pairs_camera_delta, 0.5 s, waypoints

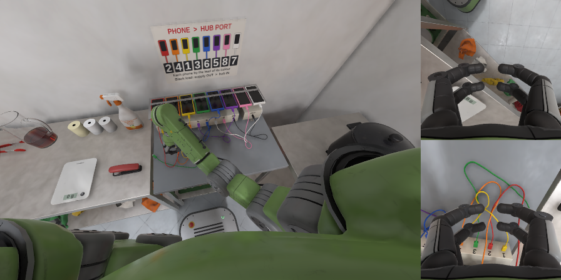R -163 44 722, 0 53 85, -90 37 -22, 19, tips 18 -17 131, 18 17 130, -18 18 130, -18 -17 130. L -572 370 517, 0 53 85, -55 71 -44, 21, tips 18 18 131, 18 -18 130, -18 -19 130, -18 19 131. Base. Camera 738, 0 -53 -85

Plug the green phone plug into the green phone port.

R: position x=-112 y=+35 z=+17 rotation rx=-0.2 ry=-13.7 rz=-21.1 grip=-1 thumb thumb_x=+0 thumb_y=+0 thumb_z=+0 index index_x=+0 index_y=+0 index_z=+0 middle middle_x=+0 middle_y=+0 middle_z=+0 ring ring_x=+0 ring_y=+0 ring_z=+0 | L: position x=-1 y=+0 z=+1 grip=-1 thumb thumb_x=+0 thumb_y=-1 thumb_z=-1 index index_x=+0 index_y=+0 index_z=+0 middle middle_x=+0 middle_y=+0 middle_z=+0 ring ring_x=+0 ring_y=+0 ring_z=+0 | base forward=+0 left=+0 turn_left=+0.0
